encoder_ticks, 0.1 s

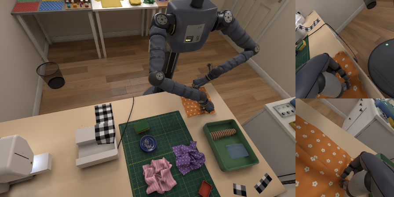R joints 62 20 -97 84 76 -36 -19, 469 54 779, 0 0 -100, 16 99 0, 0, tips 15 40 123, 16 54 124, 6 45 63, -10 43 56, -22 41 51. L joints 45 53 -94 124 61 -41 -30, 260 88 782, 0 0 -100, 15 99 0, 0, tips 15 -39 123, 16 -53 125, 7 -45 63, -10 -43 56, -22 -41 51. Torso joints 730. Base. Camera 874 -573 1677, -54 23 -81, 28 96 8
2756,2273,943,2999,2916,1638,1835,0,15,40,123,16,54,124,6,45,63,-10,43,56,-22,41,51,2555,2646,978,3456,2747,1585,1706,0,15,-39,123,16,-53,125,7,-45,63,-10,-43,56,-22,-41,51,730,0,0,2048

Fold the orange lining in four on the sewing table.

2767,2275,949,3012,2916,1626,1847,0,17,56,116,19,39,117,6,45,63,-10,44,56,-21,41,51,2566,2654,984,3472,2758,1574,1709,0,18,-58,116,20,-35,117,7,-44,63,-10,-43,56,-21,-41,51,730,0,0,2048
